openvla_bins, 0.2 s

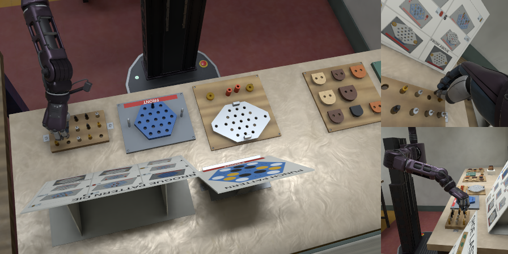R -375 18 1090, -10 49 87, -10 86 -50, 2, tips 13 31 104, 20 45 105, 5 47 105, -8 33 51, -18 33 45. Base. Camera 1908, 9 -42 -90

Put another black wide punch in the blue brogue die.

156 113 121 128 125 122 0 128 128 128 128 128 128 128 128 128 128 128 128 128 128 128 128 128 128
